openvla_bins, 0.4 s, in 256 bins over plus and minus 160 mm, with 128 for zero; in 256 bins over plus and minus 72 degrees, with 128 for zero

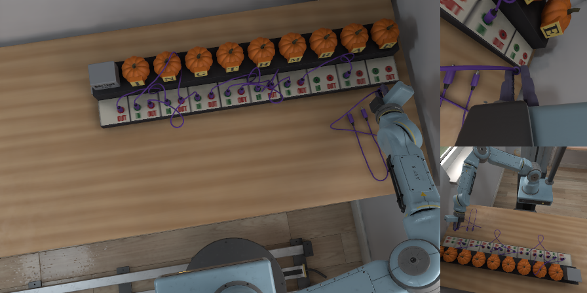R 439 -146 1140, 5 -67 74, 41 -66 -62, 11. Base. Camera 1200, 0 -15 -99

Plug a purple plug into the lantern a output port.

109 86 132 117 75 175 0 128 128 128
